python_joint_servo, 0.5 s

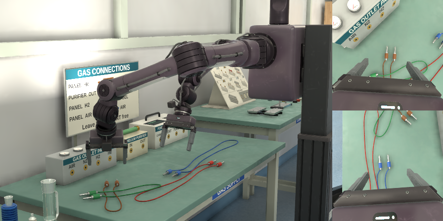R joints 86 -2 -109 87 -46 -2 -92, 387 198 844, 0 42 -91, 100 1 0, 110. L joints 88 79 -110 75 -53 25 -140, 487 498 844, 26 -33 -91, -78 -62 0, 110. Torso joints 719. Base. Camera -529 1766 1307, 51 -84 -17, -85 -52 0
right.servo_j([1.507, -0.040, -1.894, 1.517, -0.808, -0.037, -1.613])
right.gripper.move(0.110)
left.servo_j([1.541, 1.379, -1.926, 1.317, -0.918, 0.432, -2.442])
left.gripper.move(0.110)
torso.move(0.719)
base.move(0.000, 0.000, 0.000)

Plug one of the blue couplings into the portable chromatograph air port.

right.servo_j([1.526, -0.036, -1.884, 1.530, -0.819, -0.028, -1.598])
left.servo_j([1.571, 1.388, -1.933, 1.327, -0.942, 0.429, -2.444])
torso.move(0.699)
